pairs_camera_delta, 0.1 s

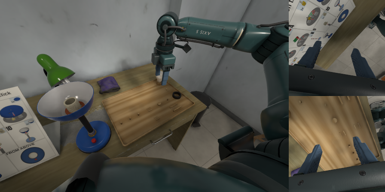R 74 -84 504, -1 71 71, 27 68 -68, 66. L -465 64 221, 0 70 71, 80 43 -42, 64. Base. Head -22 45. Camera 501, 0 -71 -71

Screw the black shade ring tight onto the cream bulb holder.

R: position x=+47 y=-4 z=+35 rotation rx=+0.3 ry=-9.5 rz=-9.4 | L: position x=+0 y=+0 z=+0 rotation rx=+0.0 ry=+0.0 rz=+0.0 | base forward=+0 left=+0 turn_left=+0.0
